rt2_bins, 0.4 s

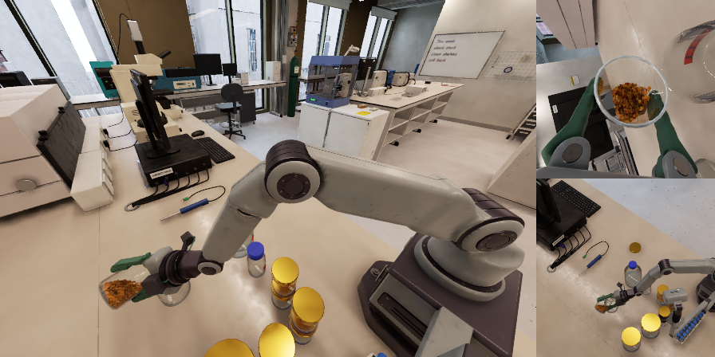R 415 527 1068, 56 72 -41, -51 -10 -86, 69. Camera 70 406 1484, 65 -50 -57, -61 -79 0

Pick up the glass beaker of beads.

0 131 125 127 149 141 117 115
